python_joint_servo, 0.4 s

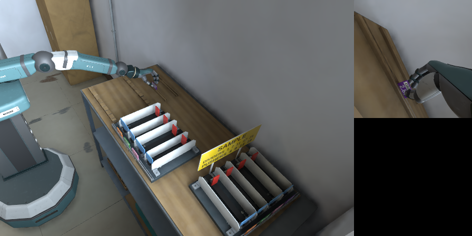R joints -77 76 37 5 -26, 254 846 51, 36 38 -85, -15 92 35, 13, tips 14 33 124, 24 61 126, 6 61 125. Torso joints 589. Base. Camera 1231 228 948, -53 45 -72, 59 81 7
arm.servo_j([-1.347, 1.323, 0.651, 0.086, -0.457])
arm.gripper.move(0.013)
arm.move_thumb(0.014, 0.033, 0.124)
arm.move_index(0.024, 0.061, 0.126)
arm.move_middle(0.006, 0.061, 0.125)
torso.move(0.589)
base.move(0.000, 0.000, 0.000)

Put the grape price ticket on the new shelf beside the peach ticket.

arm.servo_j([-1.347, 1.336, 0.641, 0.083, -0.456])
arm.gripper.move(0.006)
arm.move_thumb(0.015, 0.038, 0.124)
arm.move_index(0.024, 0.055, 0.126)
arm.move_middle(0.006, 0.057, 0.125)
